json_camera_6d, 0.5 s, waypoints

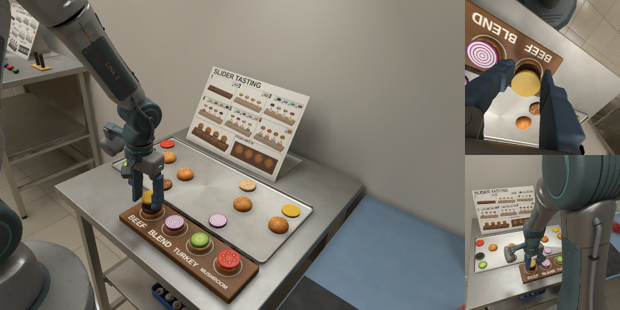R -246 108 873, -16 82 55, -89 -36 28, 48. Base. Camera 648, 6 -85 -52
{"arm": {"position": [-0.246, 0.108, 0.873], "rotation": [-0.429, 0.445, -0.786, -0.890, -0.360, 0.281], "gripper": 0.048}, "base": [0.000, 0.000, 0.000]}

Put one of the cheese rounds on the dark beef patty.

{"arm": {"position": [-0.247, 0.122, 0.882], "rotation": [-0.429, 0.446, -0.785, -0.889, -0.360, 0.282], "gripper": 0.042}, "base": [0.000, 0.000, 0.000]}
